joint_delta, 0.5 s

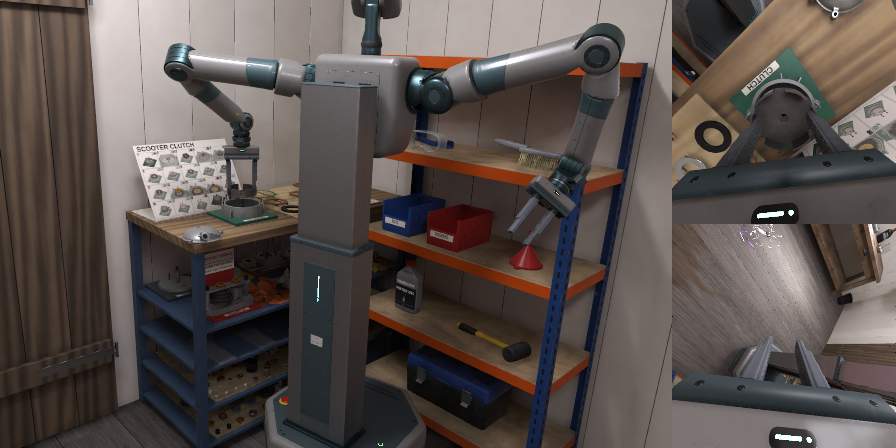R joints 10 112 -77 124 -71 62 -34, 15 -529 1027, -64 30 -71, -31 74 60, 42. L joints 76 133 -122 135 -116 55 -124, 73 564 973, 0 0 -100, -74 67 0, 82. Torso joints 875. Base. Camera -1506 -943 1470, 80 54 -28, 57 -82 4

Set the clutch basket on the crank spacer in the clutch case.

R500499500499500500499501 L537475432474454481519505 B500500500
